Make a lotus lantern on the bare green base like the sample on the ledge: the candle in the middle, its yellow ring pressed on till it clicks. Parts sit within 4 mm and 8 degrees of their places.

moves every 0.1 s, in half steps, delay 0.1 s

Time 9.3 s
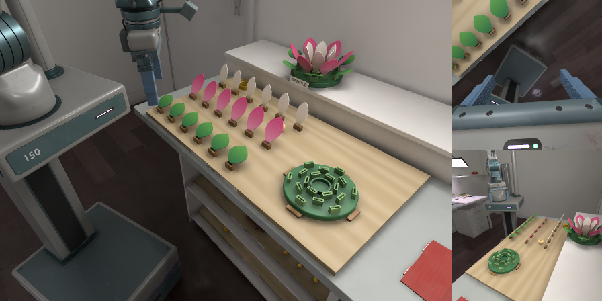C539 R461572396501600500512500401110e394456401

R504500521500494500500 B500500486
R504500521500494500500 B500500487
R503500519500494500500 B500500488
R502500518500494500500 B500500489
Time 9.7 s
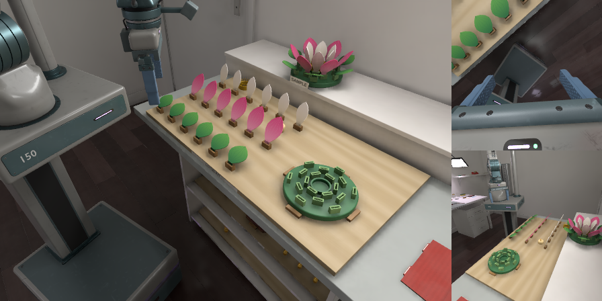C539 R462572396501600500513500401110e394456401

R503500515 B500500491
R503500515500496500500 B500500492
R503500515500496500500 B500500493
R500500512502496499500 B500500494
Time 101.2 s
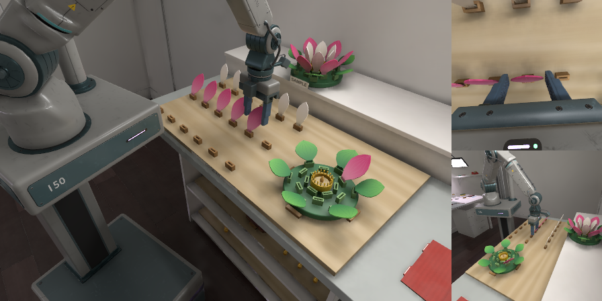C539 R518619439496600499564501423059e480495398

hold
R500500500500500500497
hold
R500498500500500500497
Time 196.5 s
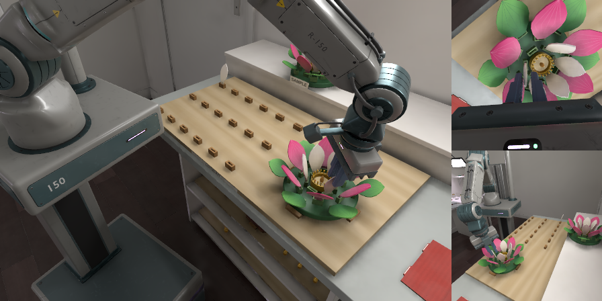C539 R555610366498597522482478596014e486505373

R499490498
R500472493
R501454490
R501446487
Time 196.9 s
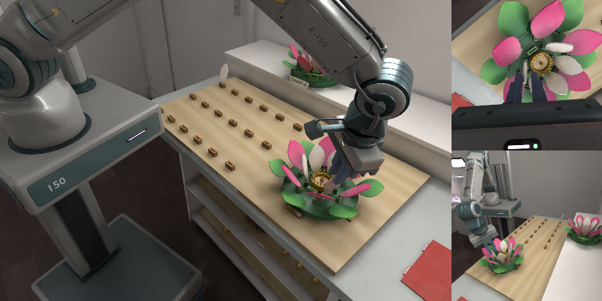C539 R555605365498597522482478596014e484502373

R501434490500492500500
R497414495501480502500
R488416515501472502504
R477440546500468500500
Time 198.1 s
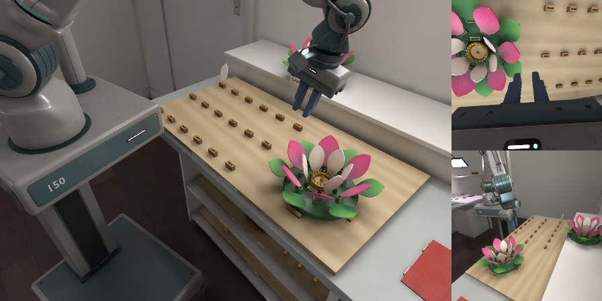C539 R538590405484597516427477564018e473486392

R457512607500460500500
R459512605500460500500
R460512607500460500500
R460512607500460500500
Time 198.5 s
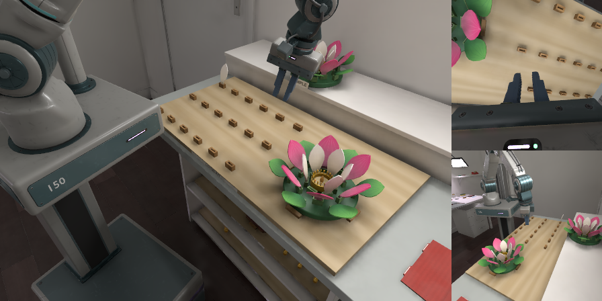C539 R530592427480598510412478541018e471485402

R458512608500460500500
R459512605500460500500
R459512605500460500500
R462512606500460500500
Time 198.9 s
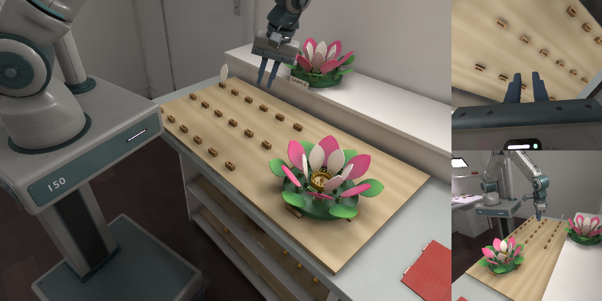C539 R521595449478598504403478514018e469488413

R460512607498460501500
R460512607498460501500e499528553
R459512605500460500500e497532554
R461512604500460500500
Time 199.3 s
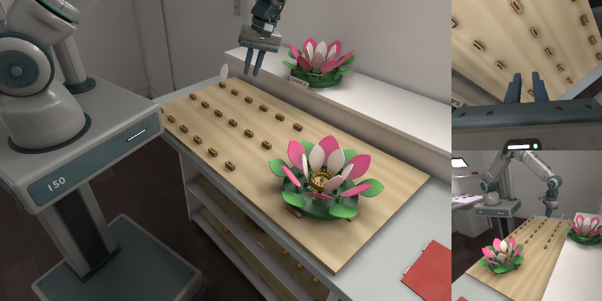C539 R514597469478597497403478490018e469492422

R460512607500460500500
R461512609500460500500
R460512607500460500500
R460512607500460500500
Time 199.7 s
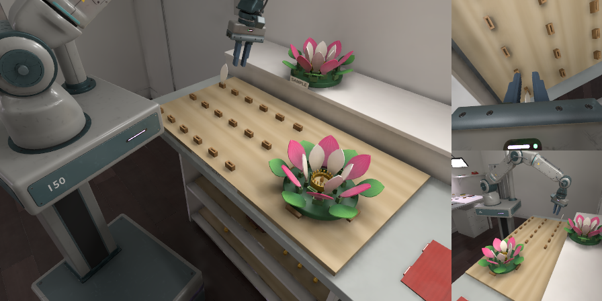C539 R506599491479597491410477462018e467501435

R461512604500462500500
R463514601502466499500
R467520581502474499500
R476526551500486500500
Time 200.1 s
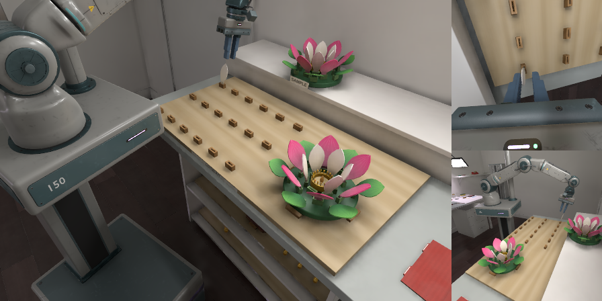C539 R497603514483597486424478439018e462517452

R486524523
R495512508
R498502501502500499500
hold
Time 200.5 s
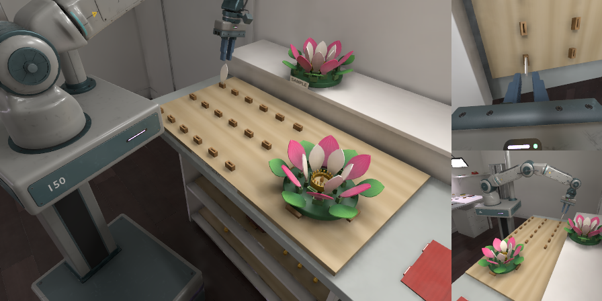C539 R495606517483597485425477438018e461521454

hold
R498512497
R494524494501498502500
R492534491
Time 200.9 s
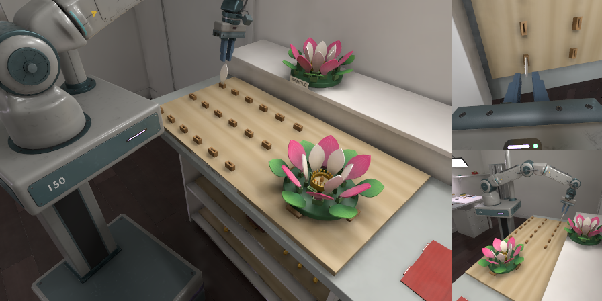C539 R494608516483597486425478437018e461521454

R493534493
R494528494
R498520497
R498510497
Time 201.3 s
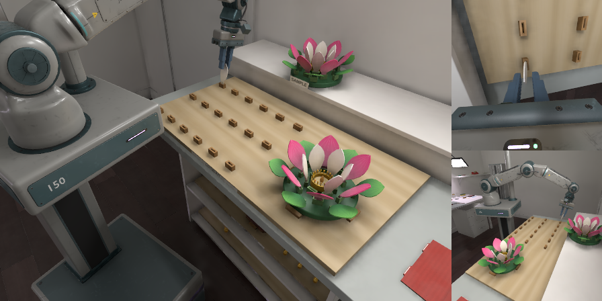C539 R493614515482597486426478437018e462522454

hold
hold
R500498500500500500482
hold
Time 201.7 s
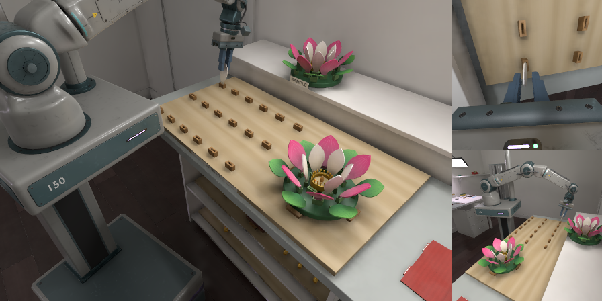C539 R493615515482597486426477437018e462522454

R500500500
hold
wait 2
R500482500
R499462498
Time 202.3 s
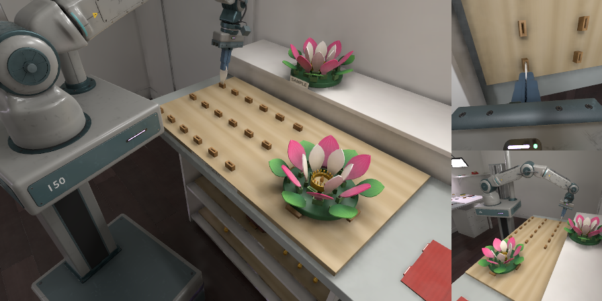C539 R493614515482597486426477437001e462522454

R501436494500490500500
R505422485500478500500
R514416462500462500500
R522420435500450500500
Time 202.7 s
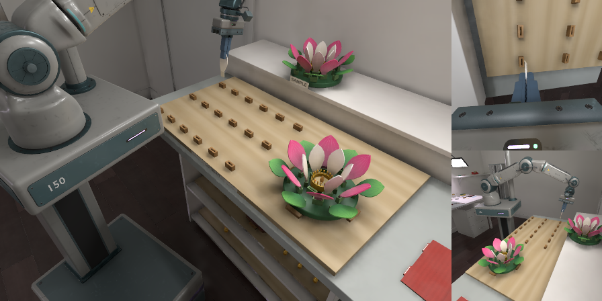C539 R494601513484597484433478429001e460516452

R530436414500442500500
R535456401498442501500
R538474394498442501500e515436428
R539484391498442501500
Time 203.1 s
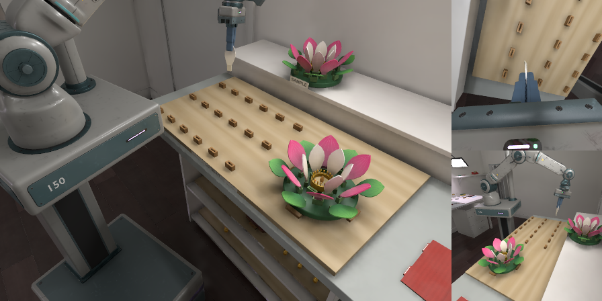C539 R501589492493598479471478407001e461496437

R538488389498440501500
R537488392498440501500
R538488394499440503500
R539490391499442503500
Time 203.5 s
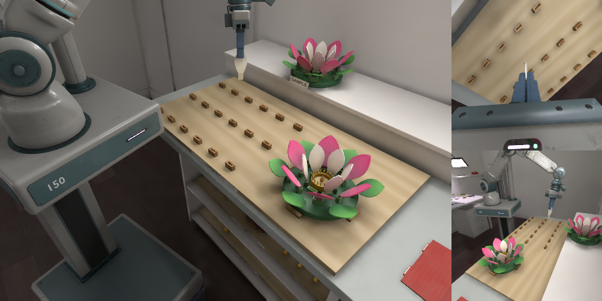C539 R508587473502598478507478403001e462488426

R539490391498442501500
R537488392500442500500
R538488394500440500500
R538490394498440501500
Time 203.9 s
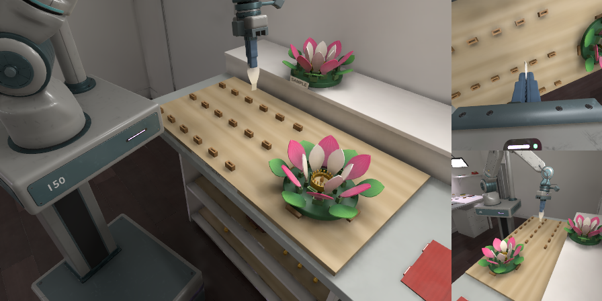C539 R516585451510598481546478414001e462479410

R538490394498442501500
R537490395498442501500
R536490393501442502500
R535490396501440502500
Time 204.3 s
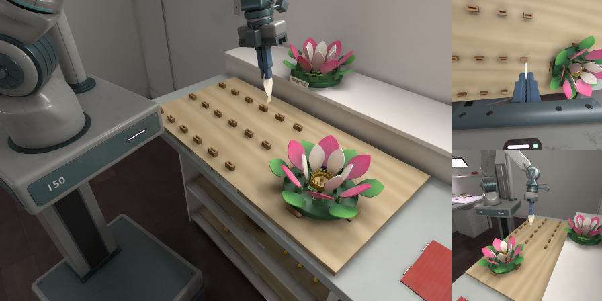C539 R525583426518597487581478445001e459473391

R537490395500440500500
R537490395500440500500
R535490396500442500500
R535492396501442502500
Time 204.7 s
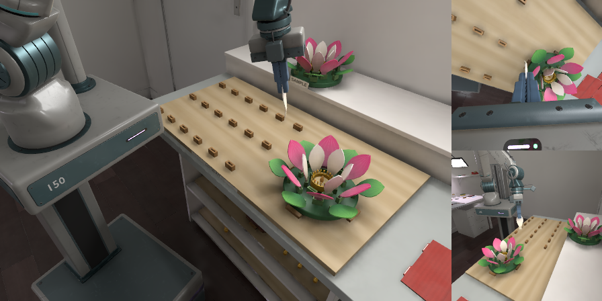C539 R533581405522597496596477483001e457472374

R535492396501440502500e497522397
R535496396500440500500e500532393
R533510397500440500500
R532530405500440500500
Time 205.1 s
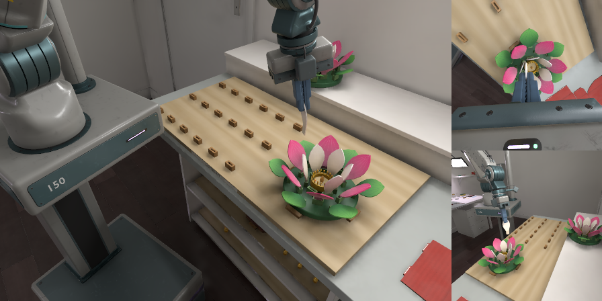C539 R539579386522597504596477519001e456476358

R525562422500440500500
R518584443500442500500
R510588467500454500500
R505578485500470500500
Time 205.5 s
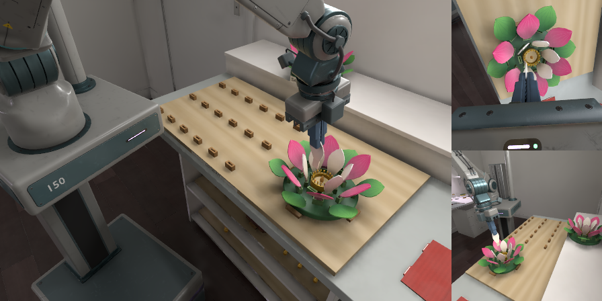C539 R544595370518597514578477558001e462493336

R499556496500486500500
R500534500
R500514500
hold
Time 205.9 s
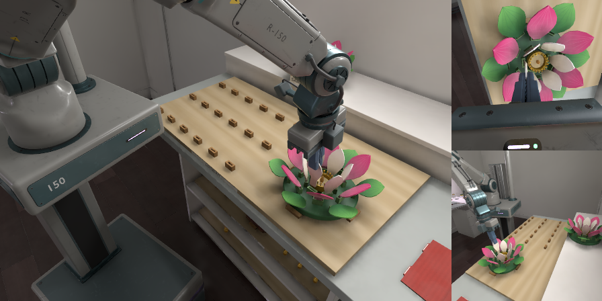C539 R545603370517597515574477563001e465498335

hold
R500500500
hold
R500506500
R501510497499498498500
R501516497
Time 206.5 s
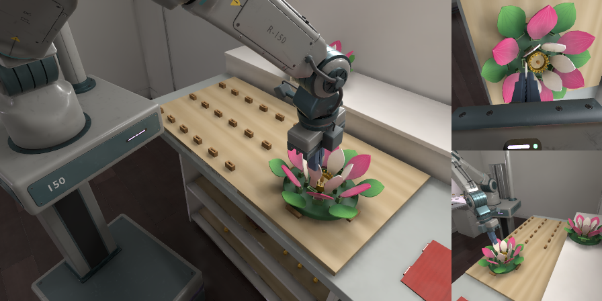C539 R545604370517597515575477563001e466498335

R499520498
R498524501
R498524501
R500516500
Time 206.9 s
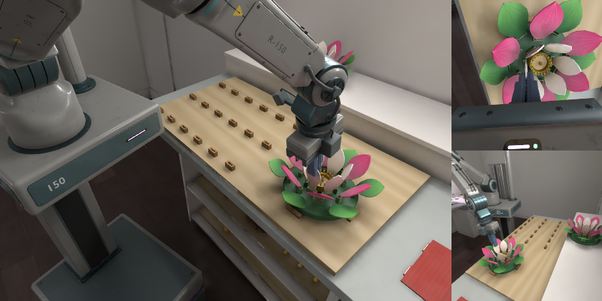C539 R545608370518597514574477563001e467501335

R500506500
hold
hold
R500502500500500500513
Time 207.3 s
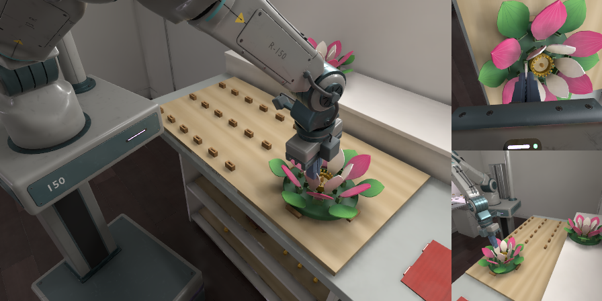C539 R545609370518597514574477563001e468501335

hold
hold
hold
R498490497
R495472496
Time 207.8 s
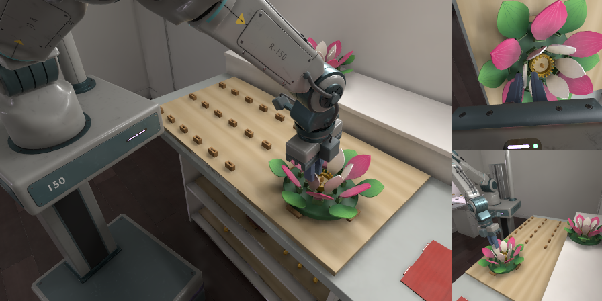C539 R545610370518597514574477563014e468501335

R491456494
R490448492499500503500
R485436488495500508500
R480416487488500515500
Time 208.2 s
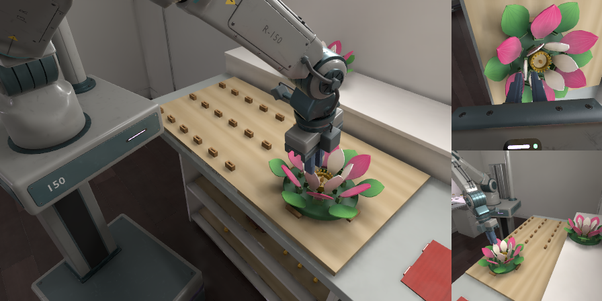C539 R543602368517597514574478563014e464497334

R471408492483502518536
R465416501484502520500
R462440511488500518500
R465470516490500514500
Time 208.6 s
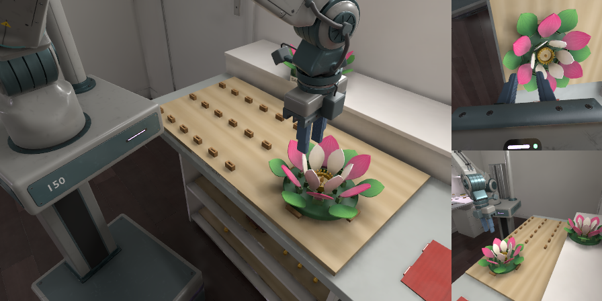C539 R537583367505600504576494564050e458485341

R473490517
R488498508498500504500
R497500502
hold
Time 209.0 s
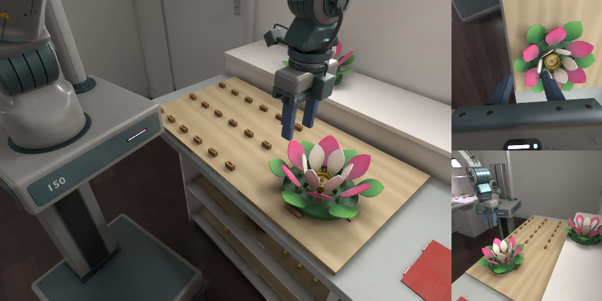C539 R532581370500600500576500565050e458483344

hold
hold
hold
hold
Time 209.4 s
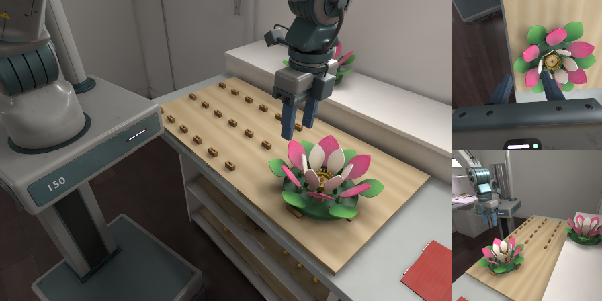C539 R532581370500600500576500565050e458483344

hold
hold
hold
hold
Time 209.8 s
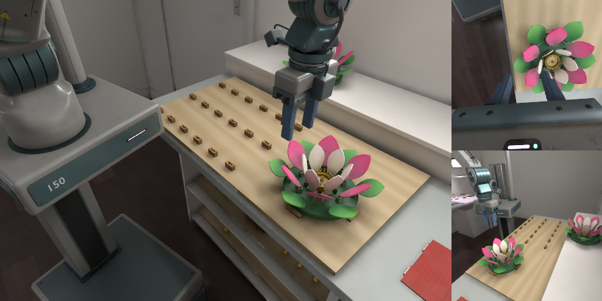C539 R532581370500600500576500565050e458483344

hold
hold
hold
hold
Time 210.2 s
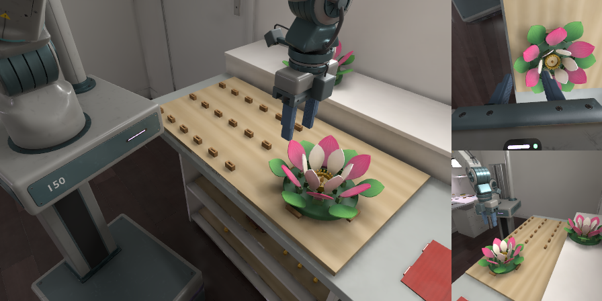C539 R532581370500600500576500565050e458483344

done
